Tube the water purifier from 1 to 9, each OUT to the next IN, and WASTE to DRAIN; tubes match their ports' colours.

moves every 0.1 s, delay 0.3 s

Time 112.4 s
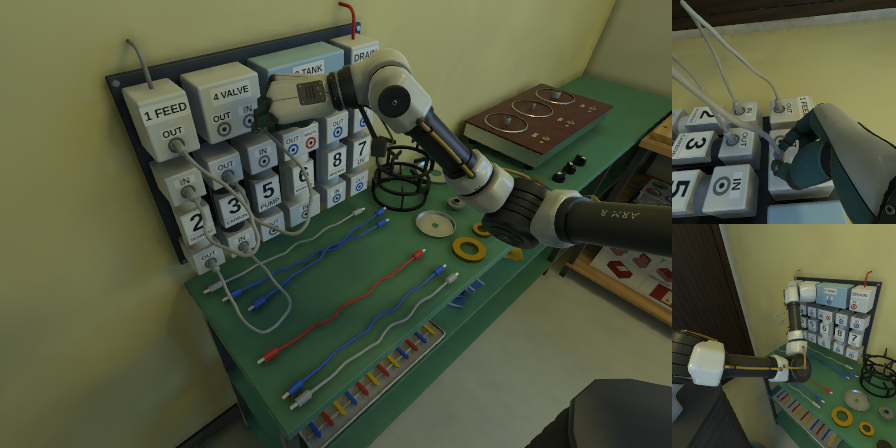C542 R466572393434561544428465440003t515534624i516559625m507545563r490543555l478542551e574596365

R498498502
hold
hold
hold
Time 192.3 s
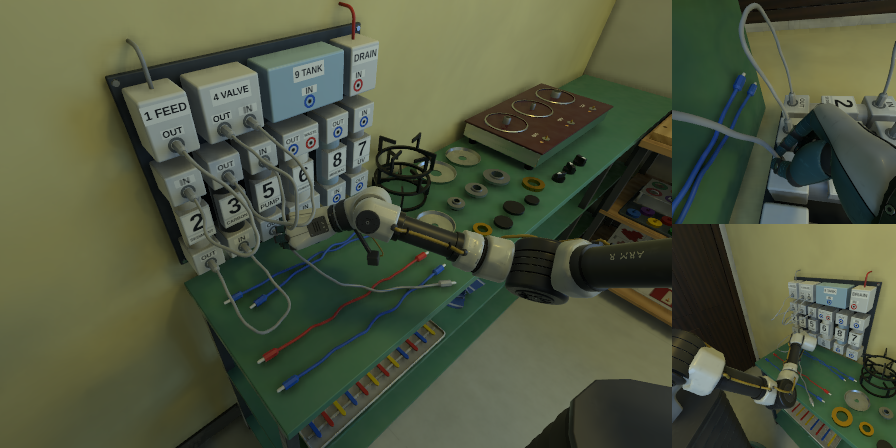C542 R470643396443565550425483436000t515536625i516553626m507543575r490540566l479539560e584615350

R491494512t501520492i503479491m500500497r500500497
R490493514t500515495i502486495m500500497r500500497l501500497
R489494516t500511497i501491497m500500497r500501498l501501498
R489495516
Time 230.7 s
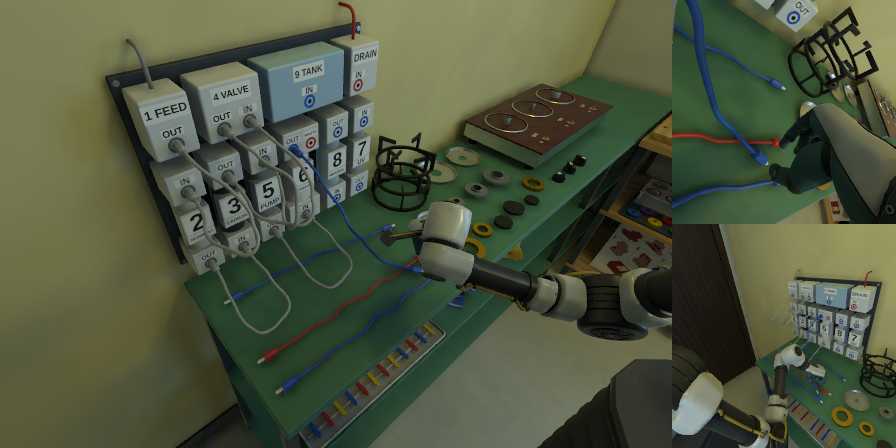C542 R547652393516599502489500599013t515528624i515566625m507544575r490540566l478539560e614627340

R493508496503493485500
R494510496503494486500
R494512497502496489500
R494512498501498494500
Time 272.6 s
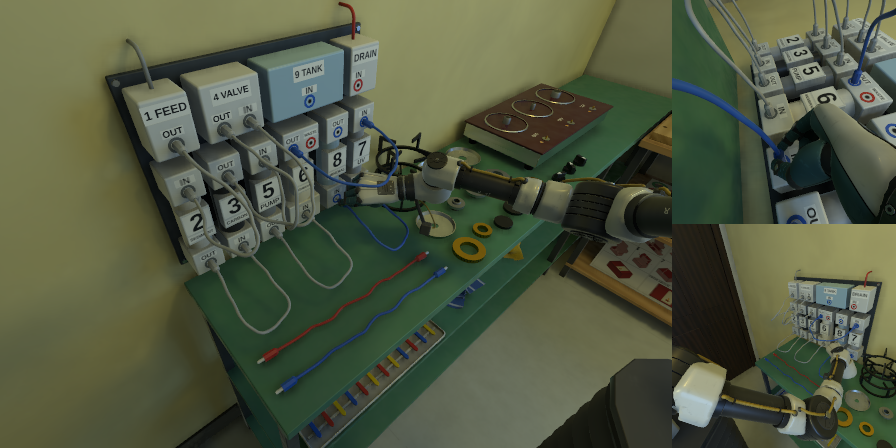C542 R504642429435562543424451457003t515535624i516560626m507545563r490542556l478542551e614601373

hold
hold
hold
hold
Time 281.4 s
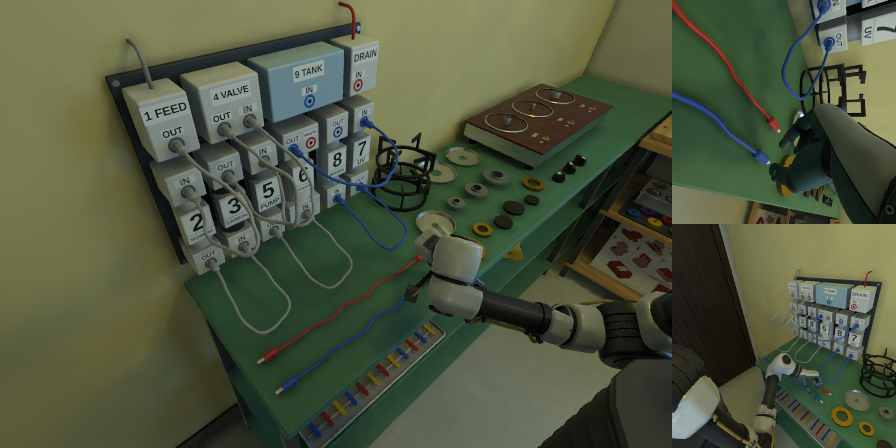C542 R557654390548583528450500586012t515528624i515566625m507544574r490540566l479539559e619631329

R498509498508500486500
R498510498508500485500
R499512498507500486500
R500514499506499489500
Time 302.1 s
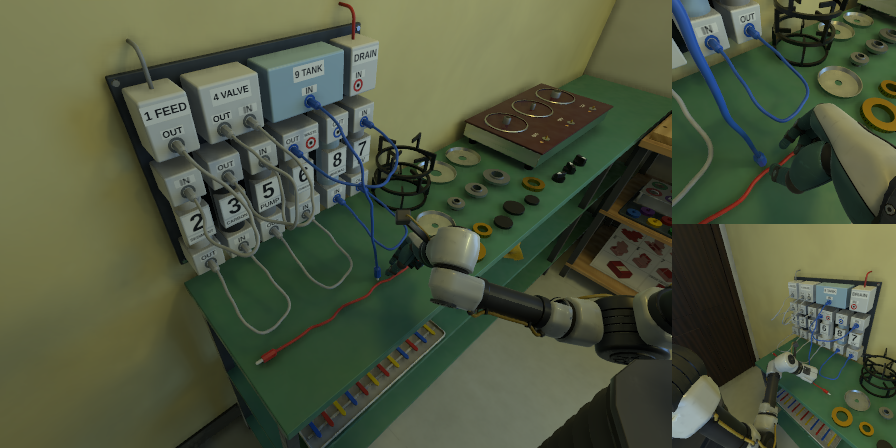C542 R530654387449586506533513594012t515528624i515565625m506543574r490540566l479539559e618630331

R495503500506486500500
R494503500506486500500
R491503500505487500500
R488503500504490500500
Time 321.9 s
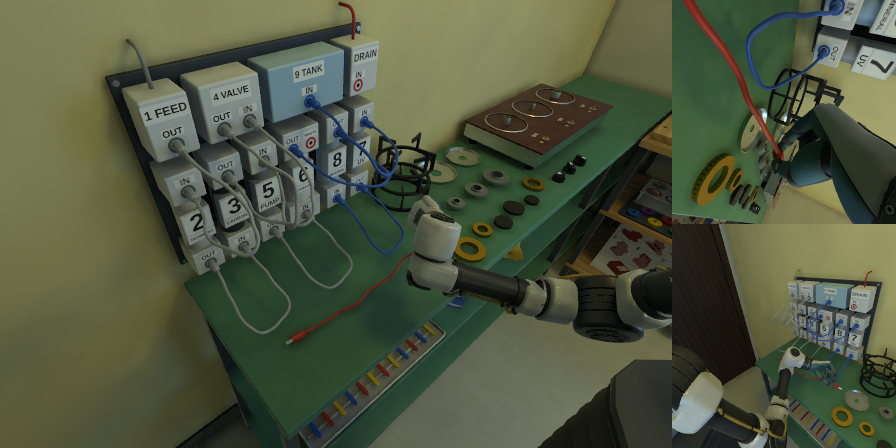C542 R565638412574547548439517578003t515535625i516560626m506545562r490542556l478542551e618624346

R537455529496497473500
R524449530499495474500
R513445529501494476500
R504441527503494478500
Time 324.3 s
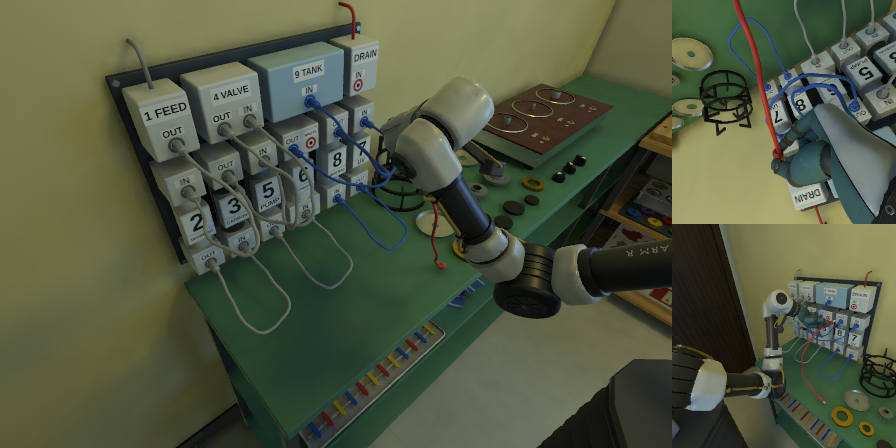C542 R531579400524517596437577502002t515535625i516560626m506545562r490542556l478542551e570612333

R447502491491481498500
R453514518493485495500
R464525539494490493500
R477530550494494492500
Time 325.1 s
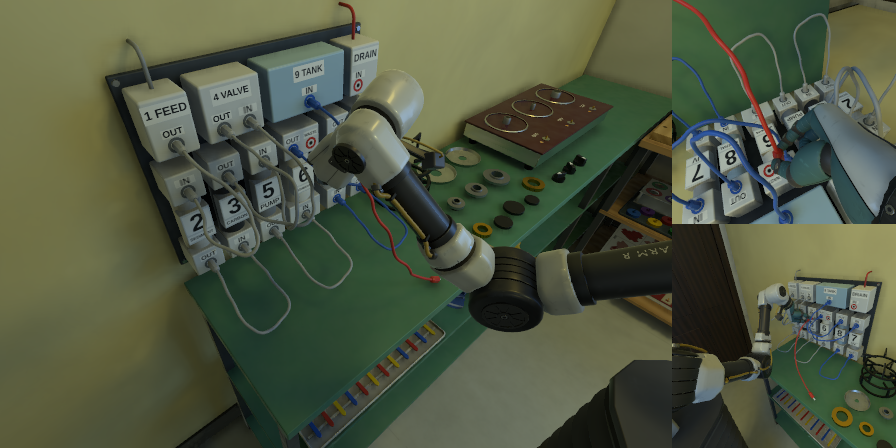C542 R497590398494541591448576462002t515535625i516560626m506545562r490542556l478542551e560600337

R490501520
R494499511
hold
hold
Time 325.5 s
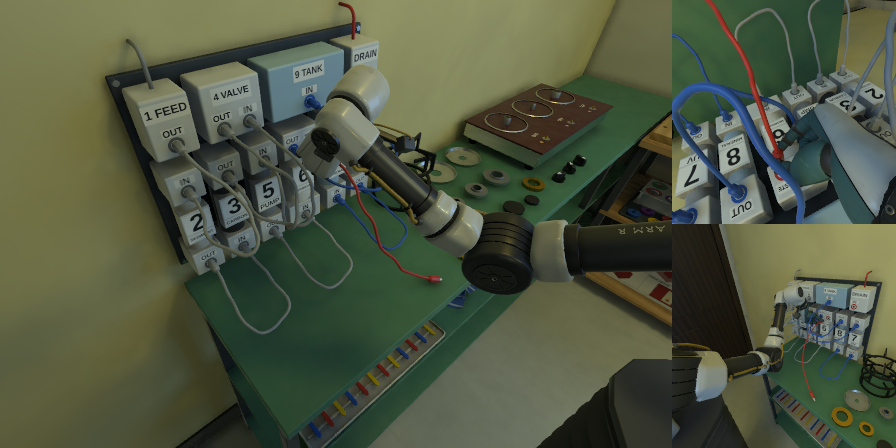C542 R492595410496544589450576460002t515535625i516560626m506545562r490542556l478542551e558595342

hold
hold
hold
R501498499
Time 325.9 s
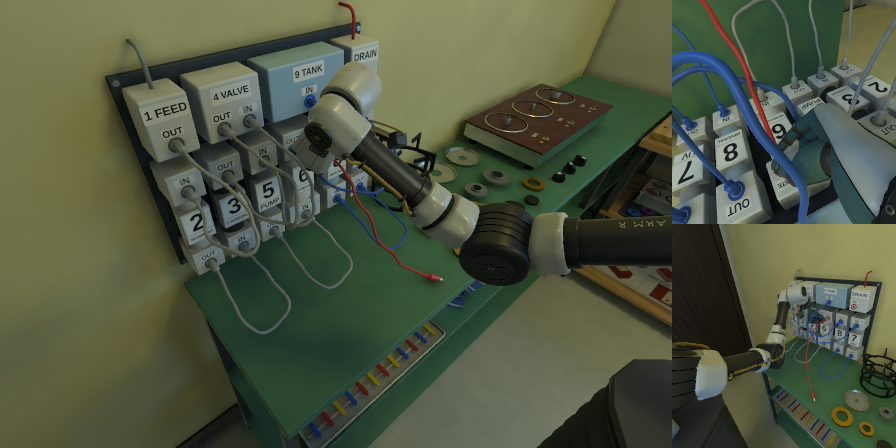C542 R491595413496544590449576460002t515535625i516560626m506545562r490542556l478542551e558593344

hold
R500498501501497500500
R499498503502494501500
R498498504502495501500
R498498504
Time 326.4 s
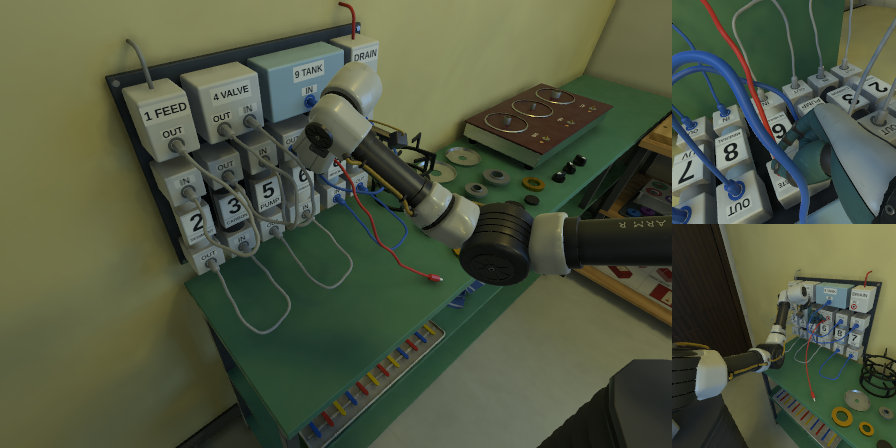C542 R491595413495544590450576460002t515535625i516560626m506545562r490542556l478542551e558593344

R497498504
R496498504
hold
hold
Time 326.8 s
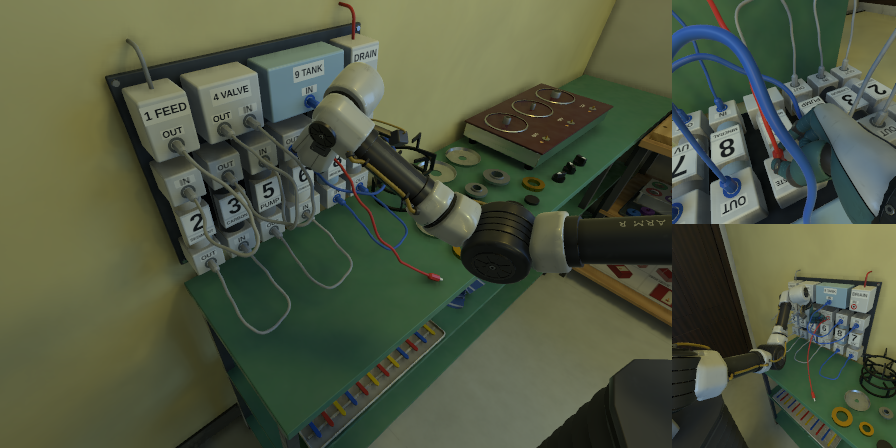C542 R489595416490543590451577458002t515535625i516560626m506545562r490542556l478542551e558593345

hold
R498499503t501518493i502481493m500500501r500501500
R496499505t503527488i504473487
R495498506t503529487i505470486
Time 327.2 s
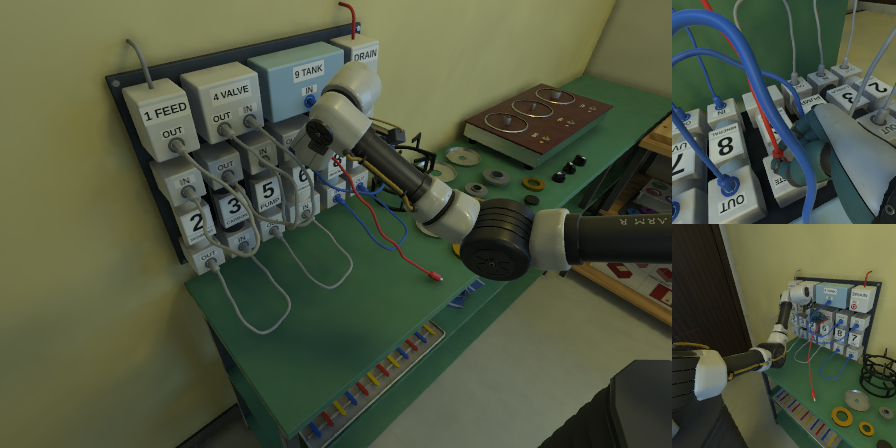C542 R488595416490543590451577458002t515535625i517560626m506545562r490542556l478542551e558592345

R495497508
R495498507t502529487
R497499505m500501500
hold
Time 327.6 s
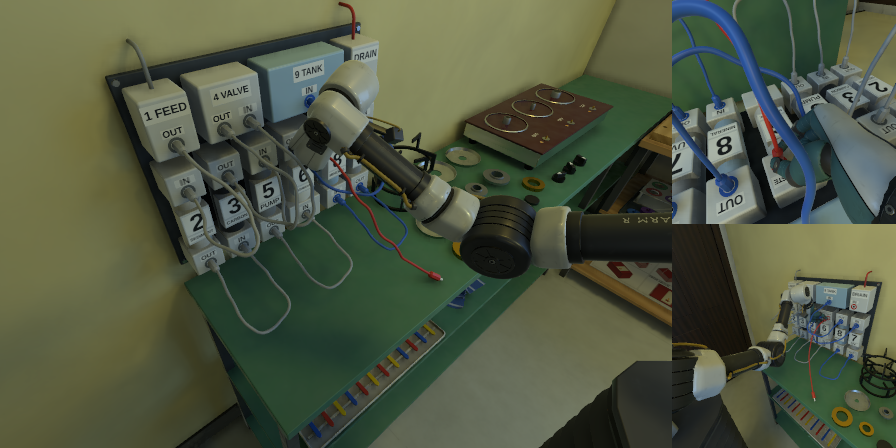C542 R487595417490543590452577458001t517536624i516560626m506544563r490543556l478542551e557590346

hold
hold
R500499501t502528487
R503500498t501520492i503478491m500500502r500500502l500499501
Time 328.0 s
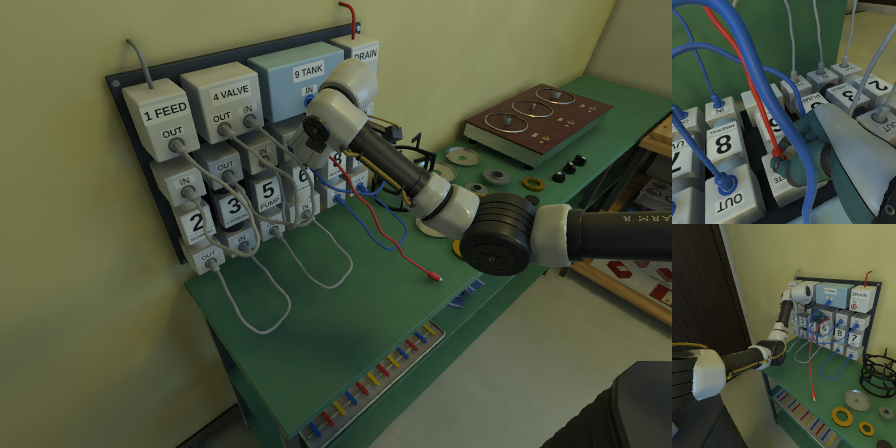C542 R487595417490543590452576457001t517536624i516560626m506545562r490543556l478542551e557589346

R505500495t499504498i500493497m500499507r500497504l501498506
R507499492t499493500i499504500m500499510r500498508l501498505
R509499488t500492500i500506500m500499509l501499507
R510499485t500492500m499501508r500500504
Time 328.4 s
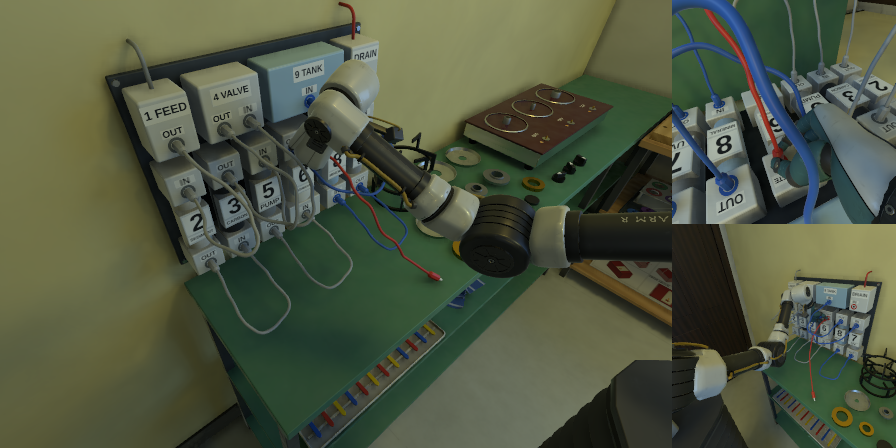C542 R488596417489543590451576458002t515535624i516560626m506544564r490542558l478540553e558591346

R507499488t500496500i500503500m499502506r500500502l500500502
Rt500499500i499500500m499501505r500500502l500500501
R501499497500500500500t500501500m500501504r500500501
Rm500501502
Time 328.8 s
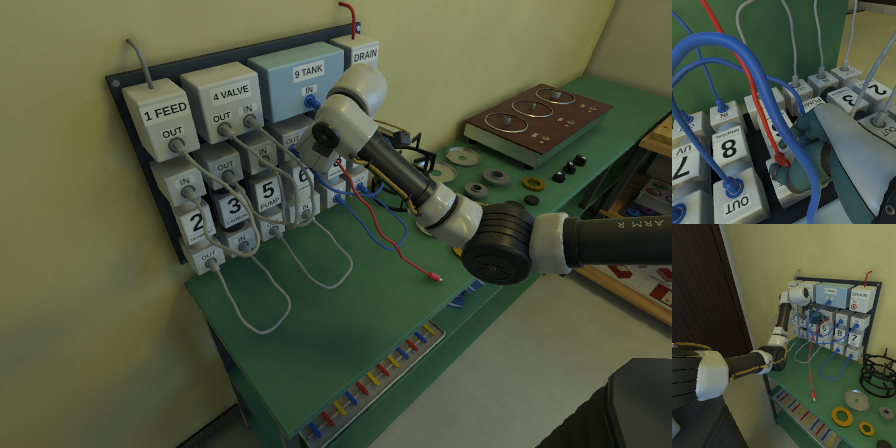C542 R491595414490542590451576458013t515527624i516566626m506543574r490540565l479539559e560595345

R501499499i500499500
hold
hold
Rm500501500
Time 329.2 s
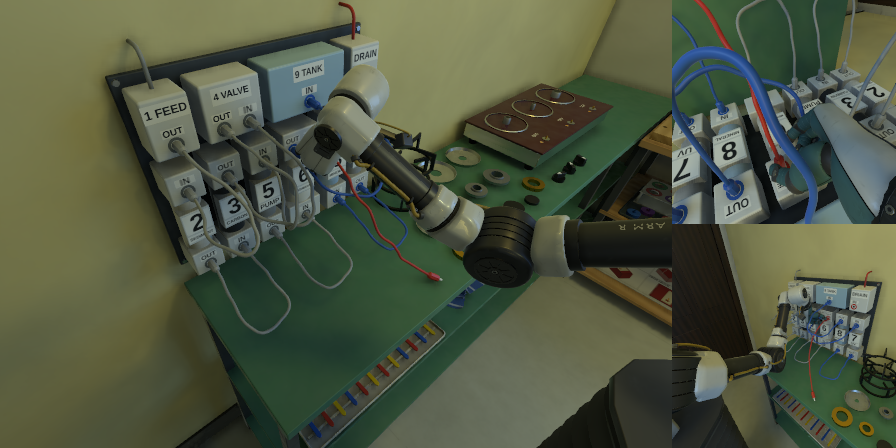C542 R491596414490543590451576458012t515528624i515566626m506543576r490540566l479539560e560595345

Rt500504500i500494500m500501499
R501499499m500500498
Rt500504500i501494500
R501499500t500504500i501494500
Ri501494500
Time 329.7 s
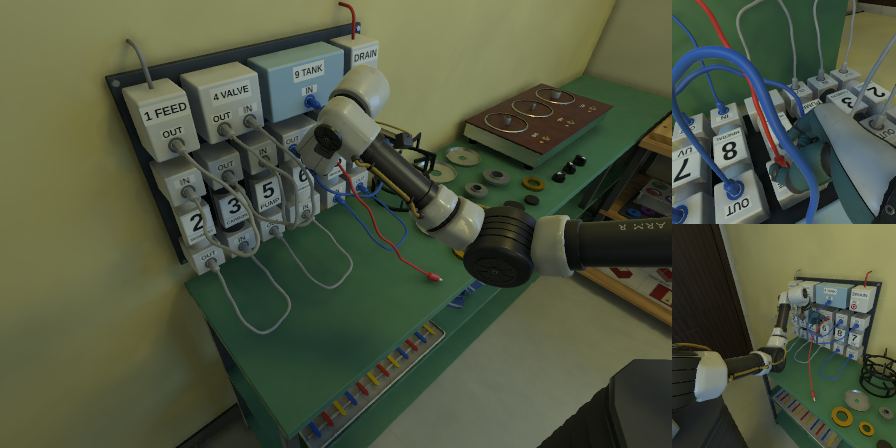C542 R491596414490543590451576458009t515530624i515563626m506544575r490540566l479539560e560595345

Rt500504500i501494499
R500498500t500504500i501493499
R498498502t500504500
R496497504t500504500i501494499
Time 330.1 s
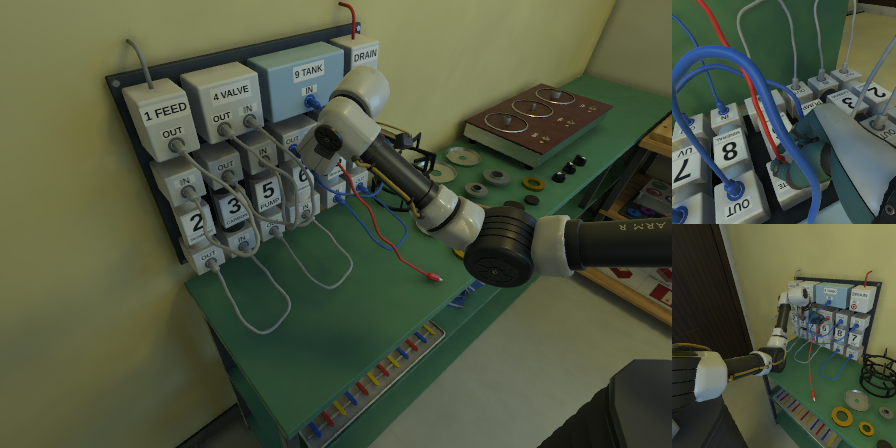C542 R491596414490543590451576458000t515534624i516556626m506543574r490540566l479539560e560595345

R494496506t500506500i500499500
R492495509t500510497i501489496
R491495511t501526489i505471487m500500497r500500497l500500498
R489495512t501526488i506469485
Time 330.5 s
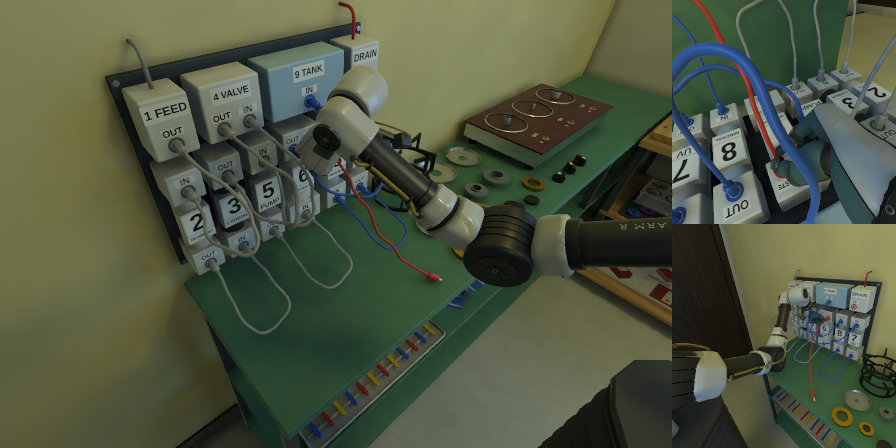C542 R490596414490543590451576458000t516536625i517554626m506543574r490540566l479539560e559594345

R489496513t500521491i505475489m500500497r500500497l501500497
R488496515t499516494i503482493m501500497r500500497
Rt498510497i502487496r500501498l500501498
Rt497510497i501489496m501501499
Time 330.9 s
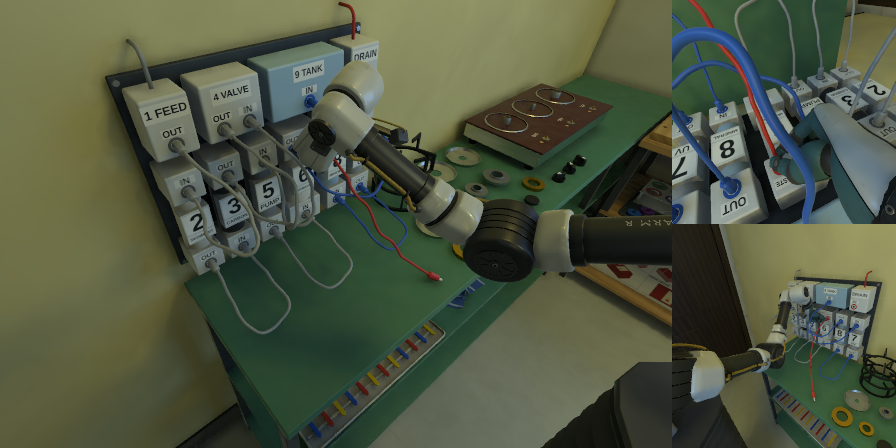C542 R489595415491544589452576457000t518537625i516553626m506543572r490540564l479539558e558591345

Rm500501501r500500501l500500501
hold
Rt494508498m500500502
R496497510t494505499i501490497m500500502r500500501
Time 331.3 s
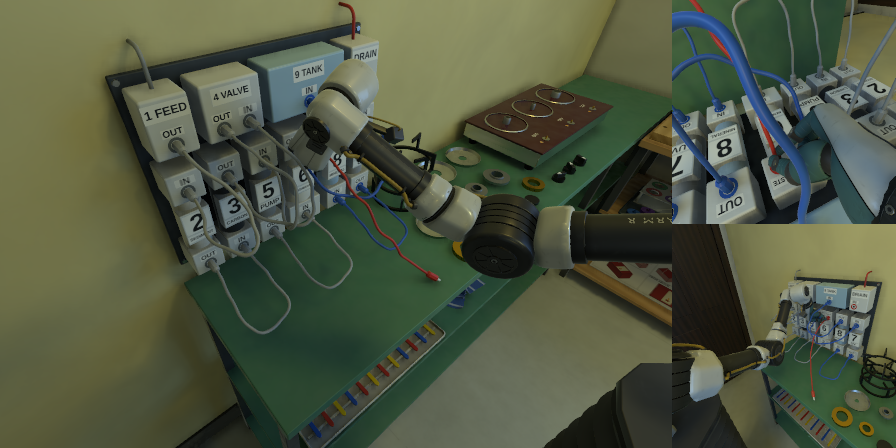C542 R488595416491544589452576457000t522538624i517554626m506543569r490541561l479540556e556589345

R498498506t493498500i500499499m500500503r500500502l500500501
R501499503t493491500i499507499m500501504l500500502
R504500500t493489500i499510498m500501504r500500502
R505500496t496490500i498510498m500500503r500500502
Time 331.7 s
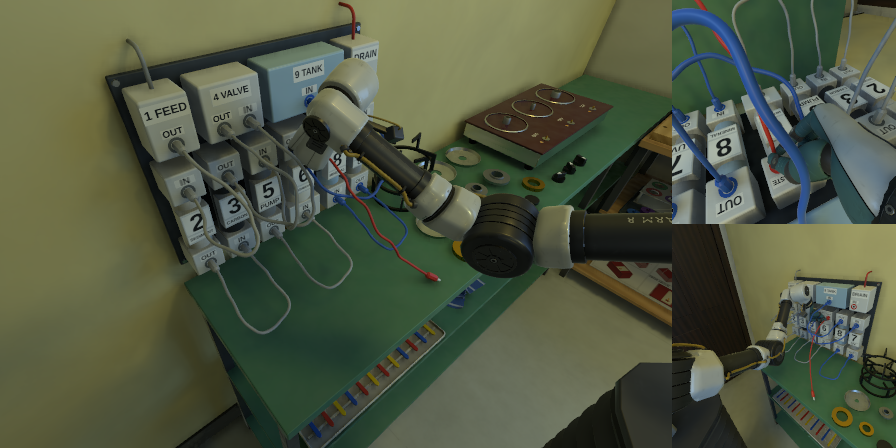C542 R488595416490544589452576457000t522539624i516555627m506543570r490540563l479540557e557590345

R503499494t499495500i499509499m500501503l500500501
R503496488t500499500i500503500
R504493481i500500501m500502503
R504491475
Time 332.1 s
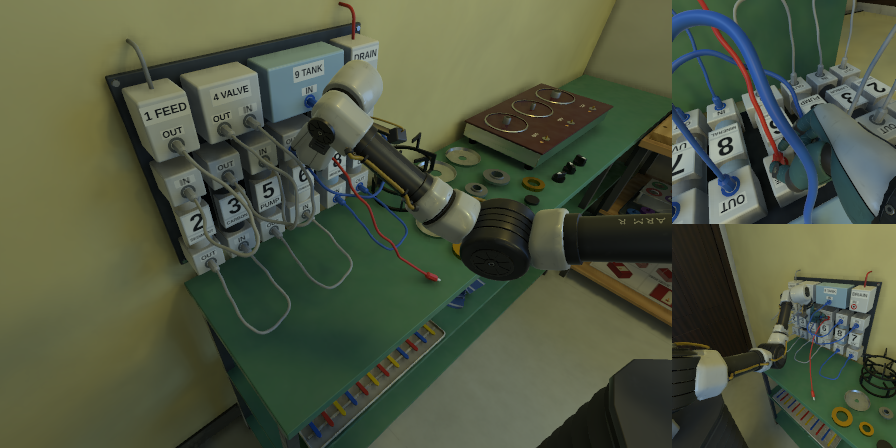C542 R489595416489543590451576458009t515529624i515564625m506543573r490540565l479540559e558592346

R504488474m500501501
R504485474500500501500m500500499
R504480473500501503500
R506471470498502507500
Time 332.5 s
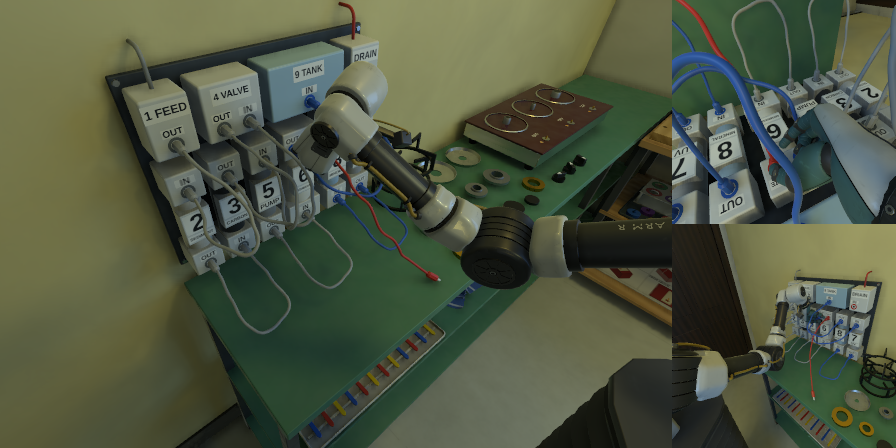C542 R490593409490543590451576458012t515528624i515566625m506544576r490540566l478540560e558595341

R508461466496504512500
R515459463494509519500
R523467462490514524500
R529486467487519525500
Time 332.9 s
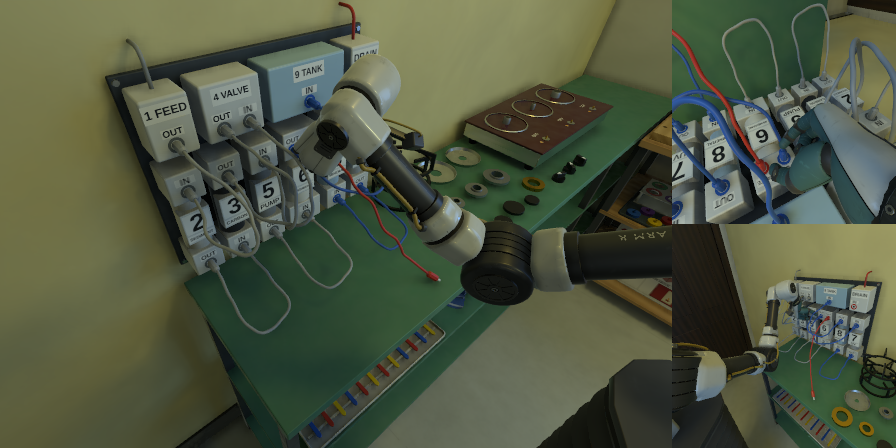C542 R492584398488544589445572457012t515528624i515566625m506544575r490540566l478540560e556596336

R531504474485524524500
R532521481484527521500
R532529486484528519500
R532534491484529517500
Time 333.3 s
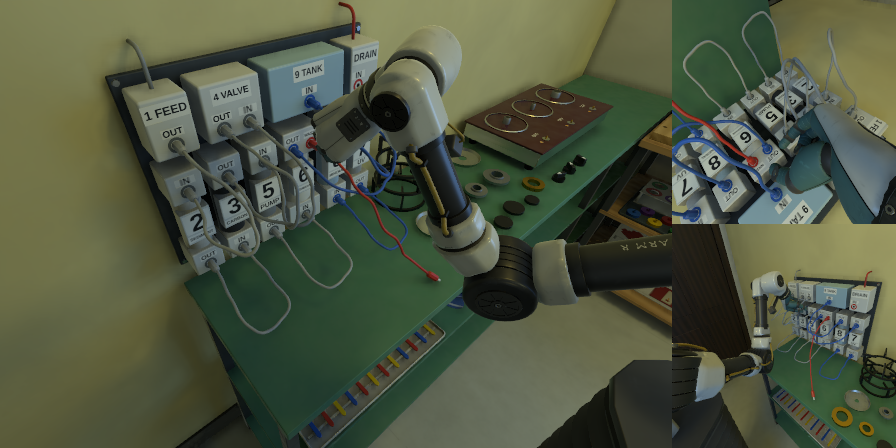C542 R500574385489551585421548461012t515528624i515566625m506544575r490540566l478540560e557600332

R533537495484530515500
R533538499484531514500
R534539503485531513500
R533538506486531511500
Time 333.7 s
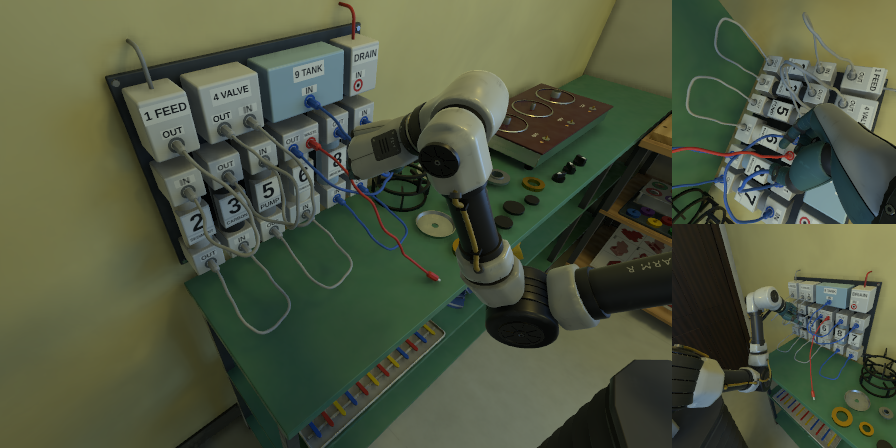C542 R515588379506571570401514493012t515528624i515566625m506544575r490540566l478540560e572616329

R532537508488531510500
R531535510489530510500
R530533510490529510500
R530532510491529511500
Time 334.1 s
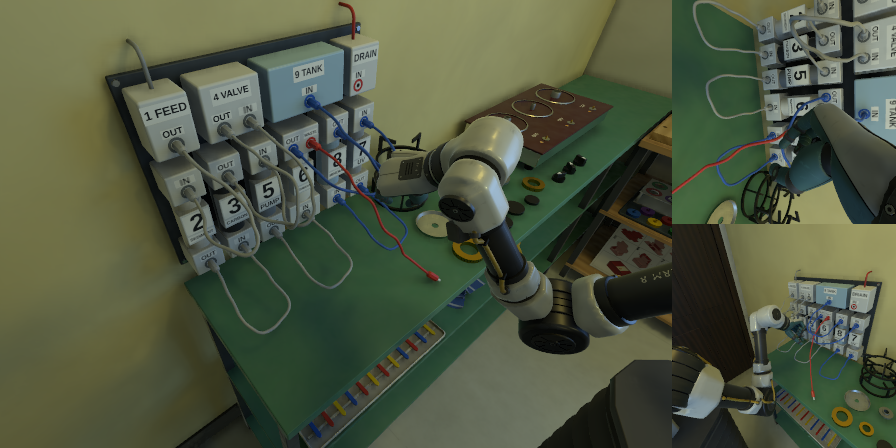C542 R529605380518586548406501534012t515528624i515566625m506544575r490540566l478540560e591624335

R529530510492529511500
R528528509492528510500
R526528507492528510500
R525528505493528511500
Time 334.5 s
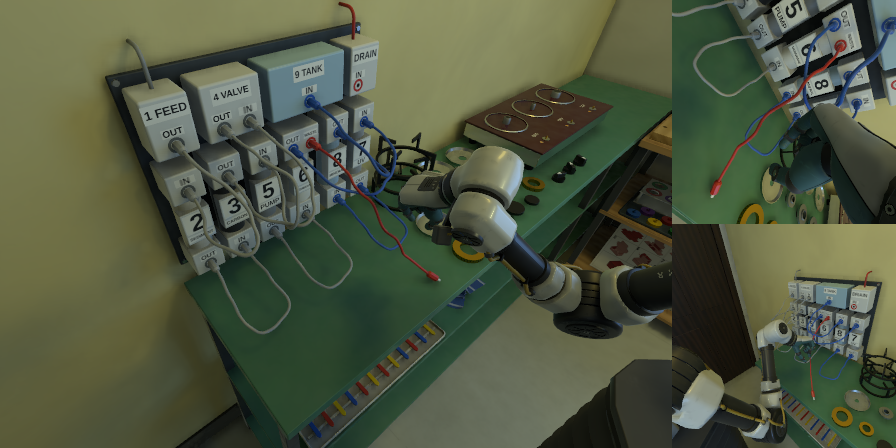C542 R542620384521594527428496569012t515528624i515566625m506544575r490540566l478540560e612625344

R525530504494529511500
R521534503495526510500
R515539501495523509500
R507538499497516506500
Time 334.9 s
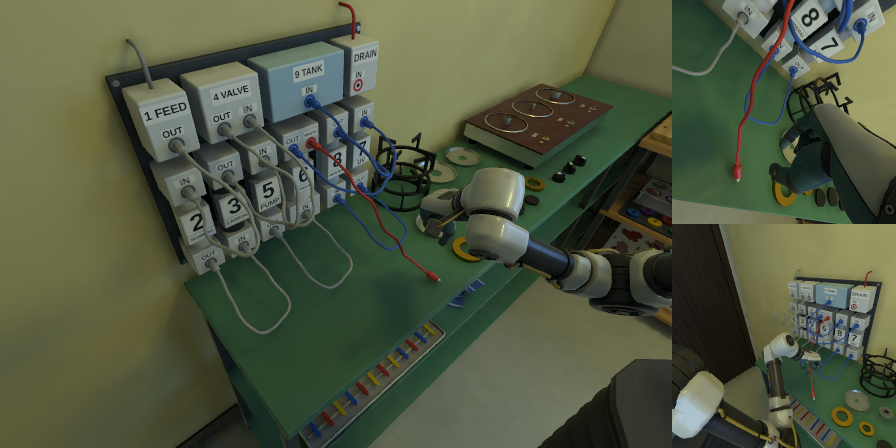C542 R551630387515598511456496590012t515528624i515566625m506544575r490540566l478540560e625622349

R498533498499508503500
R494522498
hold
R498501499500500500500
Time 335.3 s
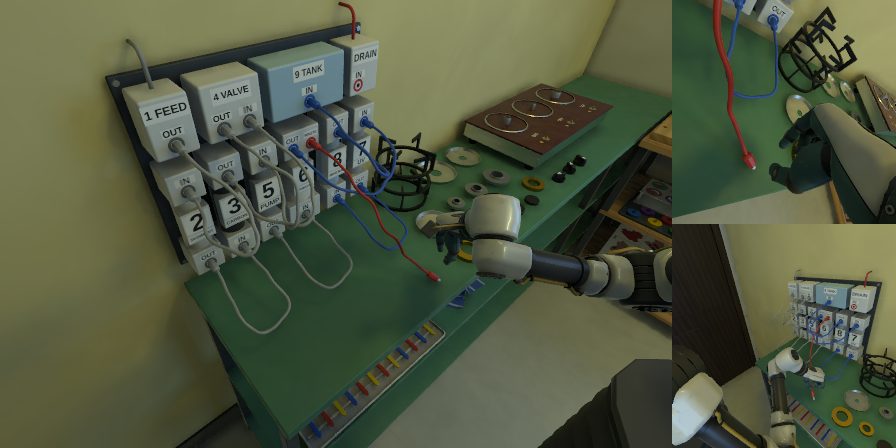C542 R557647388504600501488500599012t515528624i515566625m506544575r490540566l478540560e634623345

hold
hold
R498502499500502495500
R496507498501505490500
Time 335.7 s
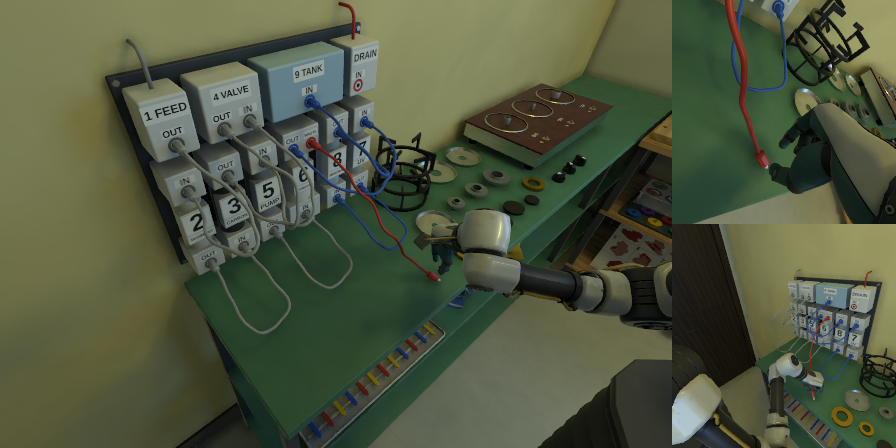C542 R556652388504600501489500599012t515528624i515566625m506544575r490540566l478540560e633624343

R492511496501505488500
R490513496501504489500
R491512497500503493500
R493510499
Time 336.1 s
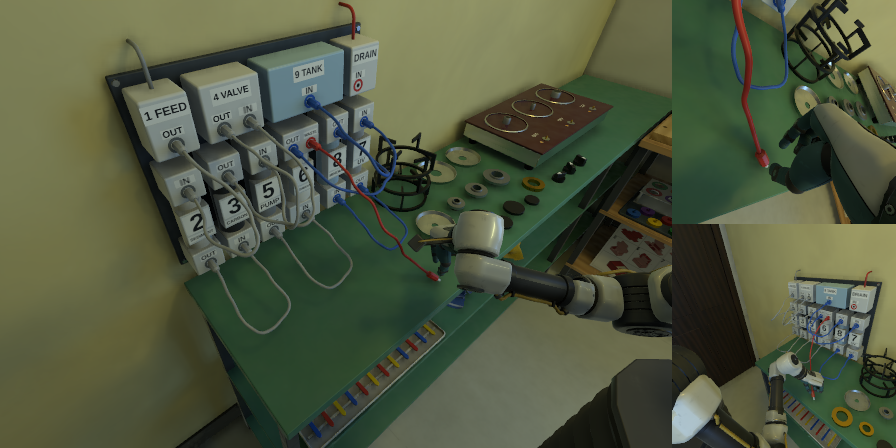C542 R556654387513599501493500600012t515528624i515566625m506544575r490540566l478540560e623628337

R496505499
R499501499
hold
hold
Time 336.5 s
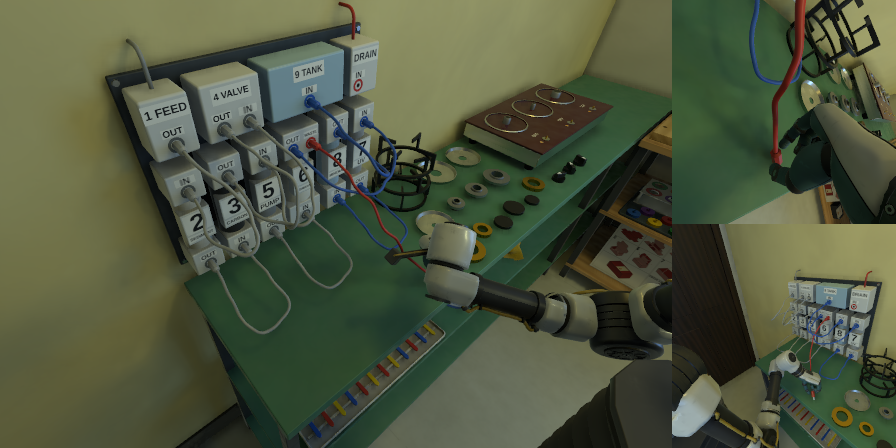C542 R552659387521598500496500600012t515528624i515566625m506544575r490540566l478540560e616629332

Rt500504500i500495500
hold
Rt500504500i501495500
Rt500504500i501495500
Ri501495500
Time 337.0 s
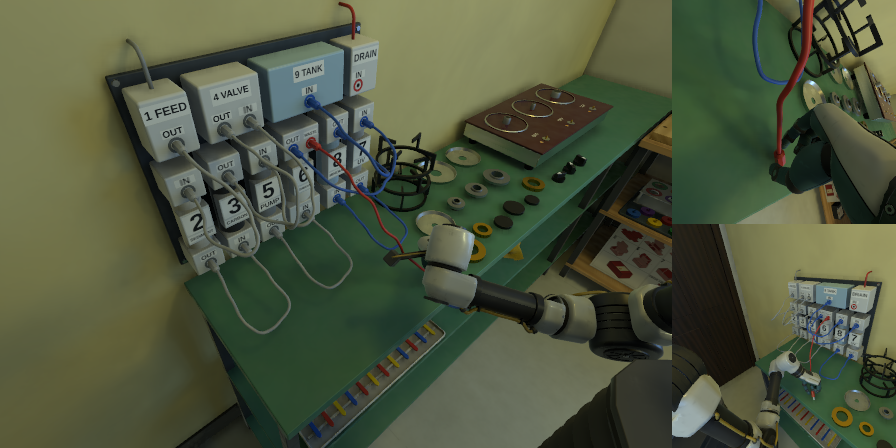C542 R552659386521598501496500600009t515530624i515564626m506544575r490540566l478540560e616629332

Rt500502499i500497499m500499499
Rt501507498i501492497m500499497r500500498l500500498
Rt501513496i502488495r500500497
Rt501514495i502487495m500500497l501500497
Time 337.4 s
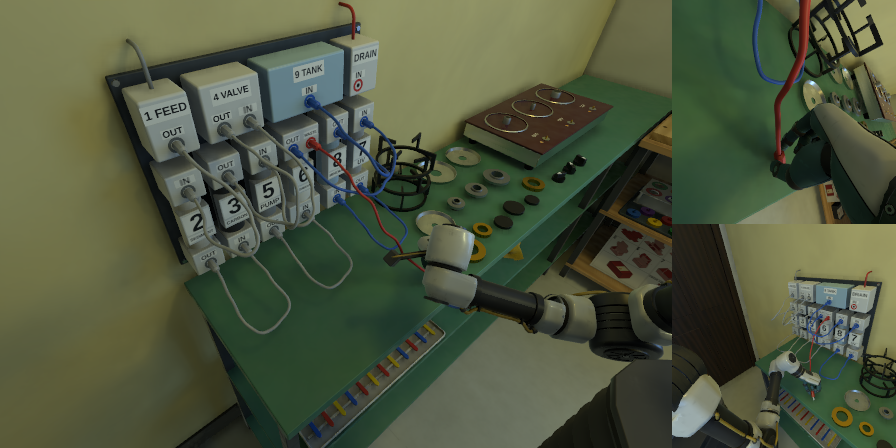C542 R552659386521598501496500600005t515532625i516560626m506544575r490540566l478540560e616629332

Rt501515495m500500497r500500497
Ri502487496m500500497r500500497l501501498
Rt501513496m500500497l500500498
Rt502513496m500500497r500500497l500500498
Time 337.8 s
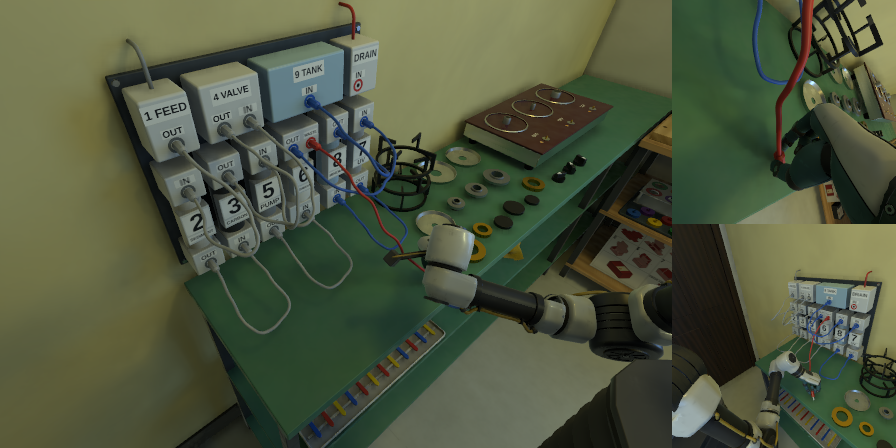C542 R552659386521598501496500600003t515533624i516559625m507543571r490540563l479540557e616629332

hold
R500492499m500500497r500501497l500501498
R500481499
R500467502501498500500m500500497r499501498l500501498
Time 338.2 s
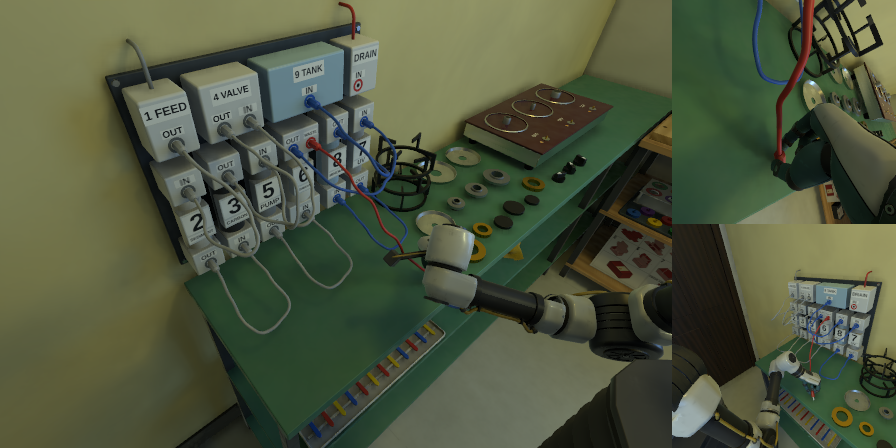C542 R552659386521598501496500600003t515533624i516559626m507544568r491540560l479540555e616629332

R500458506501493499500
R499453511502485497500
R497451516503475495500i502487495m500501499r500501499l500501499
R495451518505469493500
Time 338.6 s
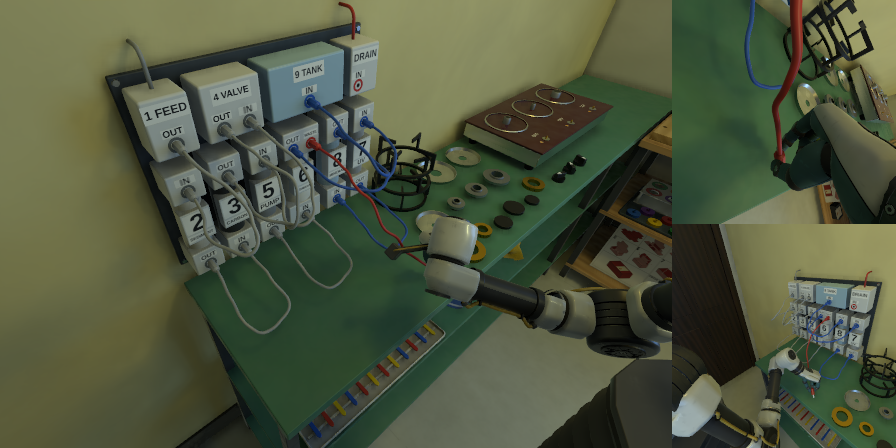C542 R552651387521598502494499600003t515533624i516559626m507544565r490541557l478541552e616628337

R493453517506466491500
R490455514507466489500
R487455512507466488500
R484453512507466487500
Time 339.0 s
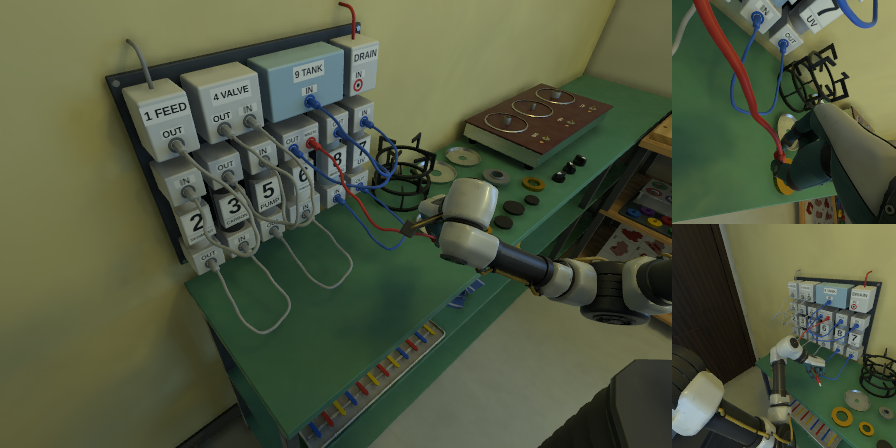C542 R551634393525596513465497594003t515533624i516559625m507544563r490542556l478542551e618623347

R482449515507467486500
R480448519507468485500
R479448524507468484500
R479452526507468485500
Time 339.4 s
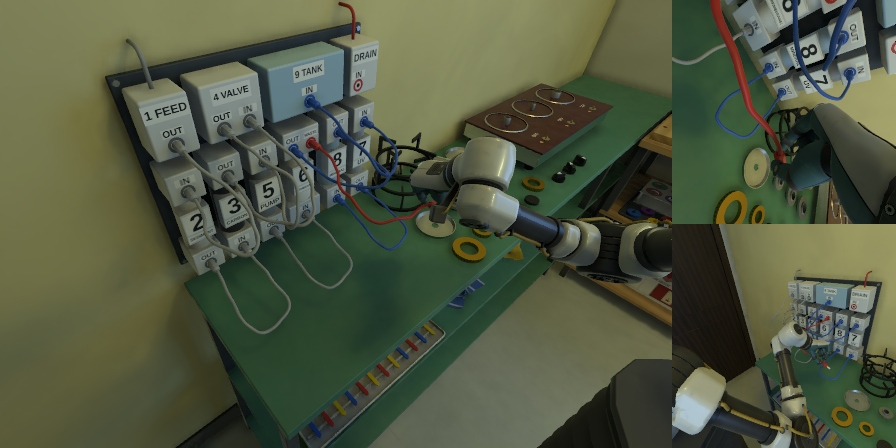C542 R546613401529588538422499562003t515533624i516559625m507545563r490542556l478542551e618610365

R481458527507467486500
R484465525507466488500
R486471523507465489500
R487475519507465491500
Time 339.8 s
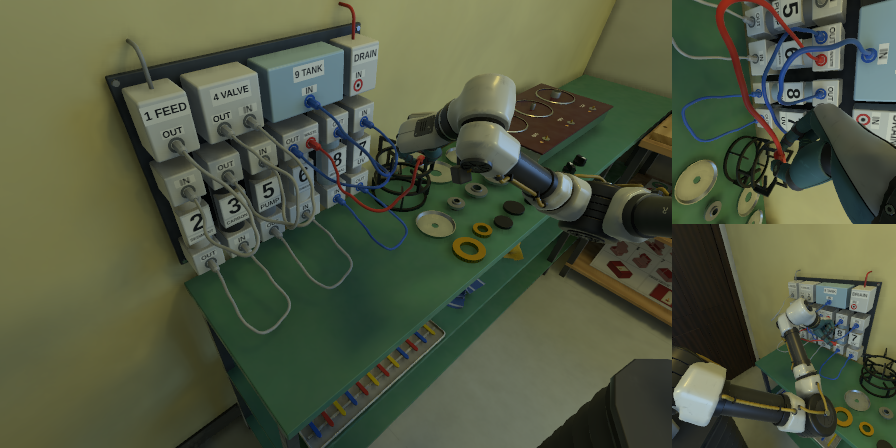C542 R537593412525577559404514522003t515533624i516559625m507545563r490542556l478542551e612596376

R487478517507465493500
R487478515507466496500
R486477516507469498500
R484479517505474500500
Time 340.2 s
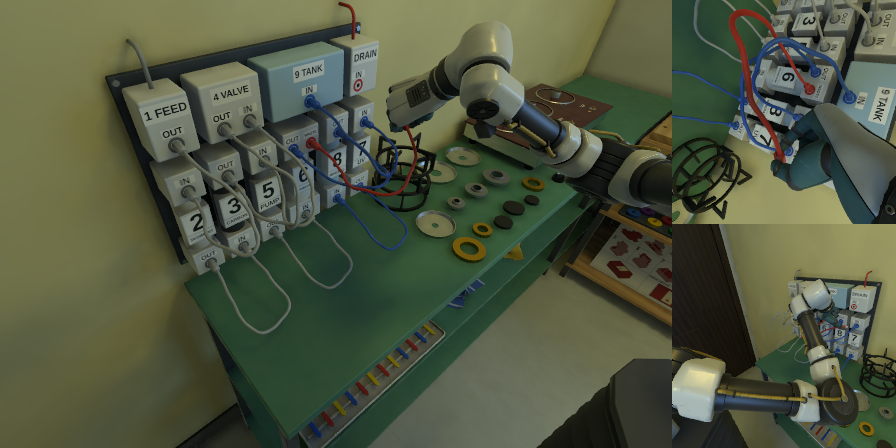C542 R531582422503568573407528478003t515533624i516559625m507545563r490542556l478542551e618580385

R478485517503480501500t503514496m500501499r500501500
R477492515502487501500
R479496514502493500500
R487498511
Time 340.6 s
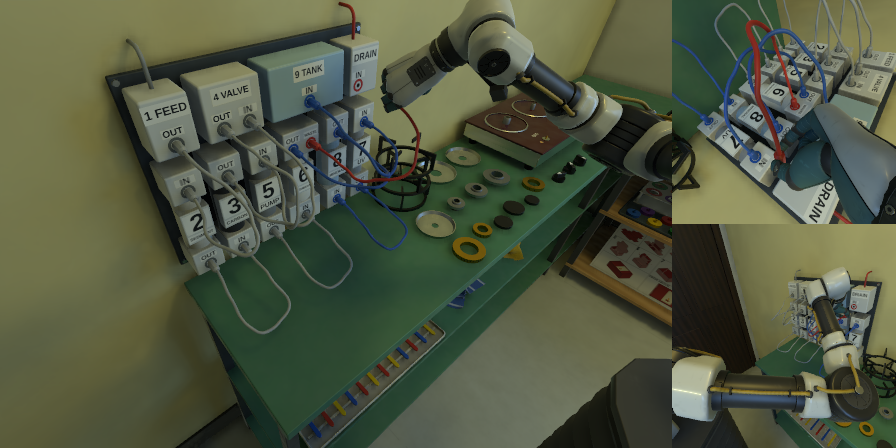C542 R524574429475562574423534445003t515533624i516559625m507545563r490542556l478542551e614576386

hold
hold
hold
hold
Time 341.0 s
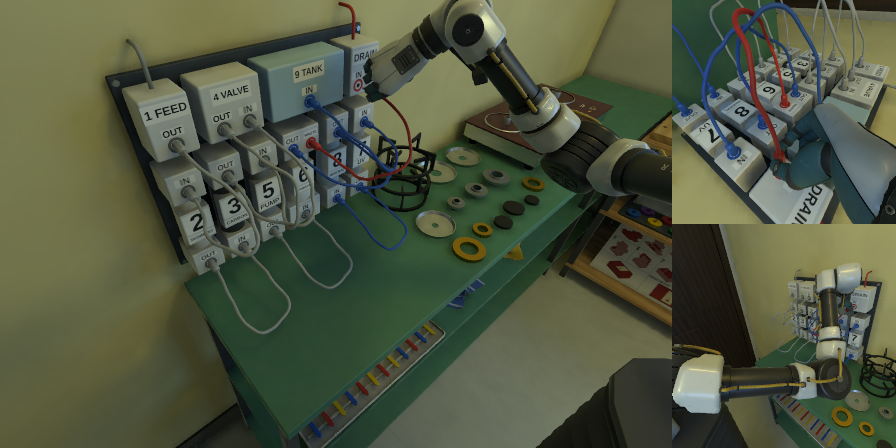C542 R517573434468561572428534439004t516533624i516559625m507546562r490543556l478542551e602580383

R500498499
hold
R499498501
R496498504499501500500
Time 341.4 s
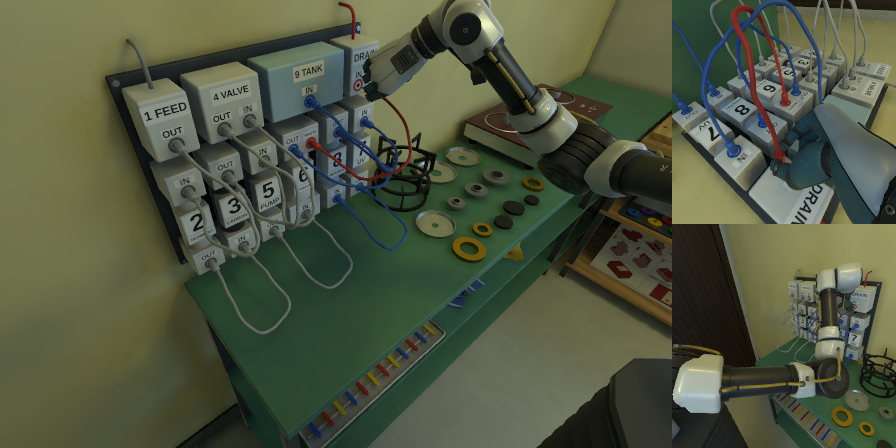C542 R517573434468561573428534440004t516534624i516559625m507546562r490543556l478542551e601580383

R494498506
R494498505
R496498503
hold
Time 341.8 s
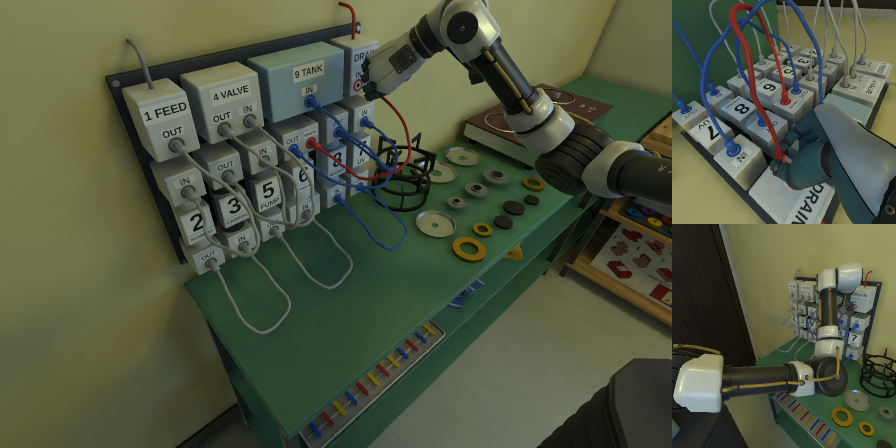C542 R516573436468561573428534440004t516534624i516559625m507546562r490543556l478542551e599580382

hold
hold
hold
R499498501t502521492i503479491m500499501
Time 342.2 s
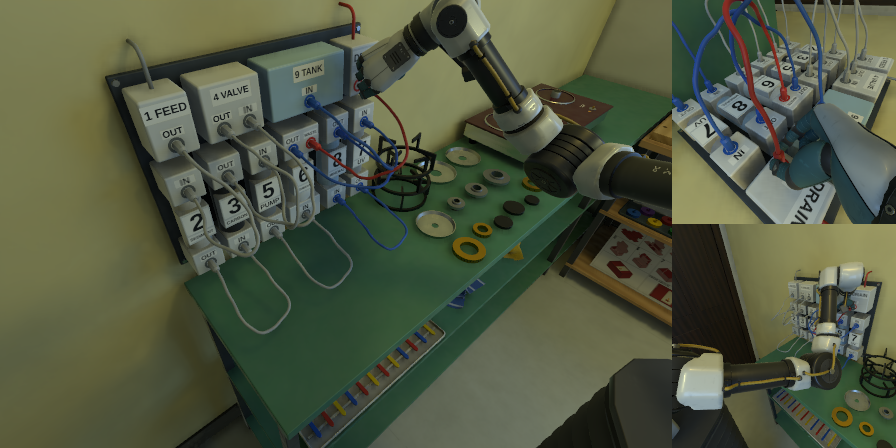C542 R514573437469562572428534440004t517533624i516559625m507546562r490543556l478542551e594580381

R497498504t502527488i504473487
R496498505t502528488i505473487
R496498506
Ri505472486m500500499
